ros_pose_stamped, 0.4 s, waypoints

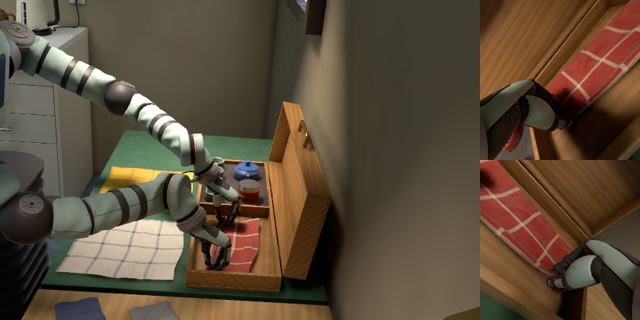R 629 -171 804, -1 -1 -100, 100 -10 -1, 0, tips 13 31 106, 18 43 106, 3 42 106. L 648 31 804, -1 0 -100, -100 10 1, 2, tips 13 -31 106, 18 -45 106, 4 -45 106. Base. Camera 630 -1145 1483, 3 92 -40, 100 0 8
right_pose: {position: {x: 0.6286, y: -0.1709, z: 0.8041}, orientation: {x: -0.741, y: -0.671, z: 0.007, w: 0.003}}
right_gripper: {position: 0.0000}
right_thumb: {thumb_x: 0.0127, thumb_y: 0.0308, thumb_z: 0.1061}
right_index: {index_x: 0.0181, index_y: 0.0430, index_z: 0.1058}
right_middle: {middle_x: 0.0032, middle_y: 0.0421, middle_z: 0.1058}
left_pose: {position: {x: 0.6480, y: 0.0314, z: 0.8042}, orientation: {x: 0.672, y: -0.741, z: -0.005, w: 0.005}}
left_gripper: {position: 0.0021}
left_thumb: {thumb_x: 0.0128, thumb_y: -0.0306, thumb_z: 0.1057}
left_index: {index_x: 0.0181, index_y: -0.0453, index_z: 0.1064}
left_middle: {middle_x: 0.0037, middle_y: -0.0453, middle_z: 0.1057}
base: {forward: 0.0000, left: 0.0000, turn_left: 0.000}

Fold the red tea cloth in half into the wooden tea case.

right_pose: {position: {x: 0.6285, y: -0.1711, z: 0.8009}, orientation: {x: -0.741, y: -0.671, z: 0.008, w: 0.005}}
right_thumb: {thumb_x: 0.0166, thumb_y: 0.0652, thumb_z: 0.0900}
right_index: {index_x: 0.0148, index_y: 0.0221, index_z: 0.0955}
right_middle: {middle_x: 0.0044, middle_y: 0.0331, middle_z: 0.1003}
left_pose: {position: {x: 0.6486, y: 0.0322, z: 0.8023}, orientation: {x: 0.672, y: -0.741, z: -0.006, w: 0.005}}
left_gripper: {position: 0.0000}
left_thumb: {thumb_x: 0.0154, thumb_y: -0.0586, thumb_z: 0.0957}
left_index: {index_x: 0.0156, index_y: -0.0258, index_z: 0.0978}
left_middle: {middle_x: 0.0036, middle_y: -0.0344, middle_z: 0.1014}
base: {forward: -0.0001, left: 0.0000, turn_left: 0.000}
